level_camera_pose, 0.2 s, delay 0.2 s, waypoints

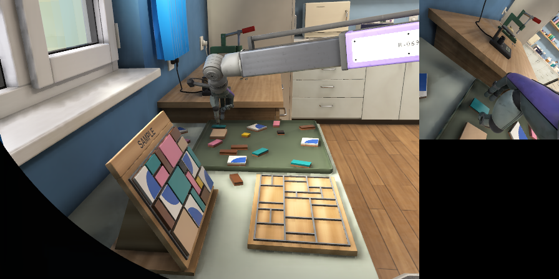R 16 381 1306, 0 100 0, 20 0 98, 33, tips 15 23 122, 24 71 123, 6 72 123, -9 31 78, -18 32 70. Base. Camera 1205, -1 33 94, 100 4 0
R504595576500600500520500598033t500500500i500500500m500500500r500500500l500500500 B500500500

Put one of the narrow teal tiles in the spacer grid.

R504601576500600500520500598032t500500499i500501500l501500500
